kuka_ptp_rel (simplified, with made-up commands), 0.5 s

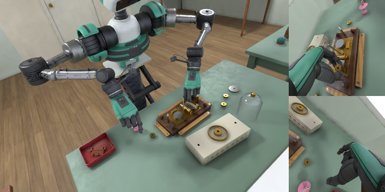R joints 113 74 -104 120 65 -63 52, 517 -270 149, 0 0 -100, 100 0 0, 54, tips 15 0 125, 15 94 125, 6 43 74, -10 40 66, -22 39 60. L joints 89 49 -91 111 74 -49 11, 492 58 67, 0 1 -100, -59 81 1, 15, tips 14 -31 124, 25 -61 126, 6 -62 125, -9 -40 58, -21 -40 53. Torso joints 220. Base. Camera 966 -426 674, -68 35 -64, 56 81 -16

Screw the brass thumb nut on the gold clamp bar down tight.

R: PTP_REL {A1 0.07, A2 0.09, A3 0.05, A4 0.09, A5 0.04, A6 -0.06, A7 -0.03}
R: GRIP(54.3)
L: PTP_REL {A1 -2.82, A2 -11.26, A3 6.49, A4 -22.71, A5 34.61, A6 -21.67, A7 -69.19}
L: GRIP(0.8)
L: SET_ring({ring_x -1.0, ring_y -0.8, ring_z -0.4})
L: SET_little({little_x -0.3, little_y -0.9, little_z -1.0})
